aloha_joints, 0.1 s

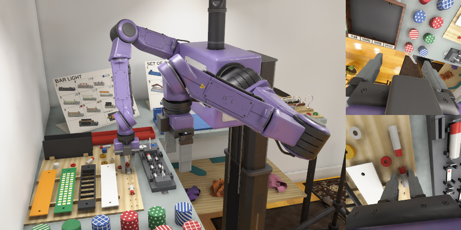R joints 119 -2 29 112 -61 -31 9, 382 -70 847, 0 0 -100, -99 15 0, 26. L joints 154 102 51 124 -17 -157 95, 350 422 1132, 0 0 -100, 0 -100 0, 94. Torso joints 817. Base. Camera 613 1155 1540, -30 -88 -36, -94 33 -1
[2.679, 1.772, 0.895, 2.164, -0.302, -2.736, 1.665, 1.00, 2.075, -0.026, 0.512, 1.953, -1.064, -0.541, 0.165, 0.27, 0.817, 0.000, 0.000, 0.000]

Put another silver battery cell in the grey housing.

[2.680, 1.772, 0.895, 2.163, -0.303, -2.736, 1.664, 1.00, 2.070, -0.033, 0.506, 1.951, -1.072, -0.530, 0.169, 0.27, 0.817, 0.000, 0.000, 0.000]
